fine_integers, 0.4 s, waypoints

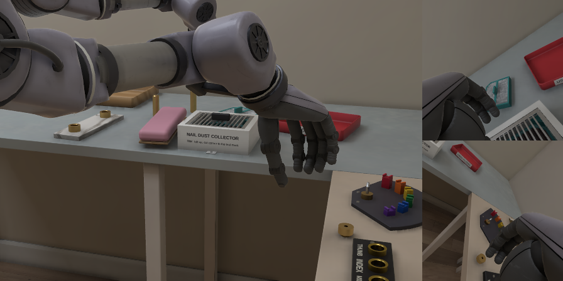R 323 -347 129, 10 -14 -98, 99 1 10, 37, tips 15 21 124, 23 73 126, 5 73 125, -13 73 122, -34 74 110. L 675 80 149, 11 -2 -99, -90 -43 -9, 37, tips 15 -21 124, 23 -73 126, 5 -73 126, -13 -73 122, -34 -74 109. Base. Camera -298 -728 395, 72 62 -30, 65 -76 1
32261,-34681,12949,20939,21003,-409,3671,1539,2120,12444,2282,7309,12571,500,7273,12531,-1307,7276,12180,-3369,7390,10961,67526,7962,14880,-26186,16514,-1666,3699,1524,-2103,12415,2281,-7295,12571,500,-7309,12553,-1308,-7281,12171,-3368,-7378,10917,0,0,0

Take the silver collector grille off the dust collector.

32282,-34696,12928,20939,21004,-408,3690,1546,2091,12448,2266,7306,12573,500,7267,12534,-1334,7267,12183,-3389,7382,10963,66731,8009,8796,-26191,16517,-1648,2048,1527,-2916,12490,2143,-6249,12576,500,-6384,12556,-1280,-6472,12171,-3202,-6565,10918,-18,-1,-4
